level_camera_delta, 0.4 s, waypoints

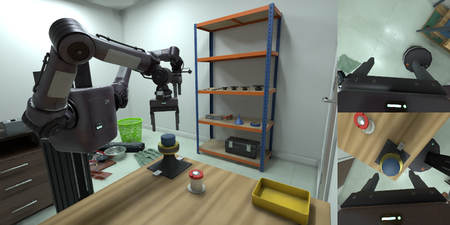R -25 214 701, 0 100 0, -100 0 1, 85. L 53 134 1187, 0 100 0, -27 0 -96, 110. Base. Camera 385, -1 21 98, 100 5 0

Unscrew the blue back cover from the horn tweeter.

R494501487501588500500 L499500500500500500500 B500500500
